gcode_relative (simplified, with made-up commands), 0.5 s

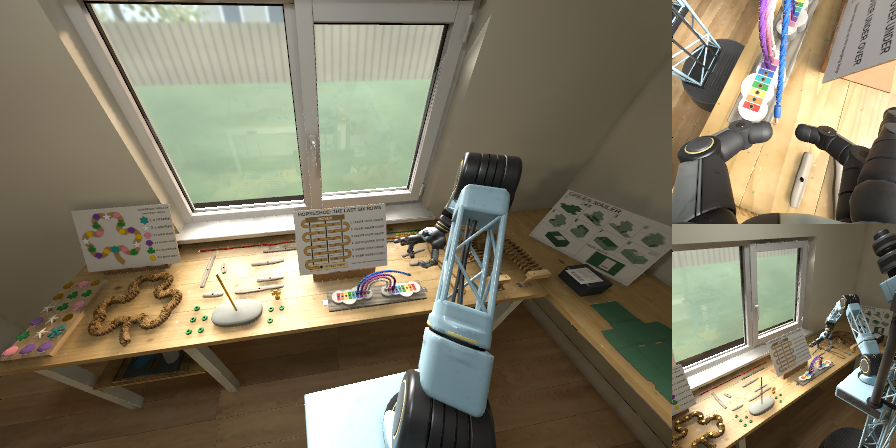R 621 -295 112, -20 56 -80, 96 27 -6, 27, tips 0 -26 158, 30 125 157, 0 24 160, -30 125 157. Base. Camera 23 187 905, 75 -14 -65, -19 -98 0

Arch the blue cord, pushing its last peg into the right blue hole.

G91 G1 X-19.5 Y34.6 Z-34.3 A-0.7 B-1.1 C-2.6 S26.7
